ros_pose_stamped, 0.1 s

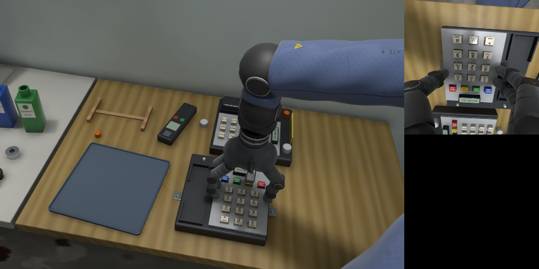R 609 -219 64, 0 -1 -100, -9 100 -1, 98, tips 0 -61 177, 15 59 178, -15 59 178. Base. Camera 40 -224 806, 69 13 -71, 25 -97 6
pose: {position: {x: 0.6094, y: -0.2192, z: 0.0639}, orientation: {x: 0.044, y: -0.999, z: 0.003, w: 0.001}}
gripper: {position: 0.0982}
thumb: {thumb_x: 0.0000, thumb_y: -0.0613, thumb_z: 0.1766}
index: {index_x: 0.0152, index_y: 0.0595, index_z: 0.1780}
middle: {middle_x: -0.0152, middle_y: 0.0593, middle_z: 0.1778}
base: {forward: 0.0000, left: 0.0000, turn_left: 0.000}

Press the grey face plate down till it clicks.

pose: {position: {x: 0.6088, y: -0.2194, z: 0.0591}, orientation: {x: 0.044, y: -0.999, z: 0.003, w: 0.001}}
gripper: {position: 0.0987}
thumb: {thumb_x: 0.0000, thumb_y: -0.0615, thumb_z: 0.1766}
index: {index_x: 0.0152, index_y: 0.0599, index_z: 0.1780}
middle: {middle_x: -0.0152, middle_y: 0.0597, middle_z: 0.1778}
